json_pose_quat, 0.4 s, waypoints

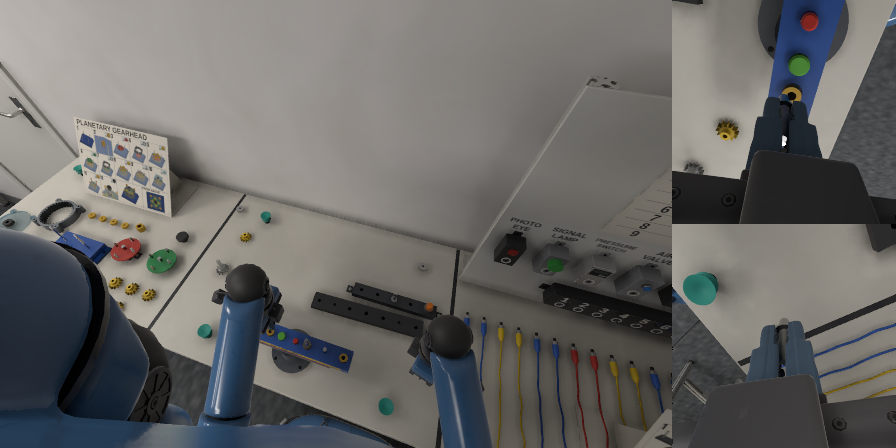R 332 -108 142, 0 0 -100, 96 -28 0, 9. L 312 267 168, 5 0 -100, -100 0 -5, 9. Base. Camera 101 24 908, 59 20 -78, 32 -95 0
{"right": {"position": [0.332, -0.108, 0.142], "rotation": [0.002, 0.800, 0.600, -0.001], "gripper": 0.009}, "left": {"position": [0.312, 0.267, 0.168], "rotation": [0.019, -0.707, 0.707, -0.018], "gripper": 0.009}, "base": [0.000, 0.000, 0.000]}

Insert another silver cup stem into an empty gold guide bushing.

{"right": {"position": [0.333, -0.108, 0.142], "gripper": 0.000}, "left": {"position": [0.305, 0.274, 0.155], "rotation": [0.001, -0.707, 0.708, 0.000], "gripper": 0.000}}
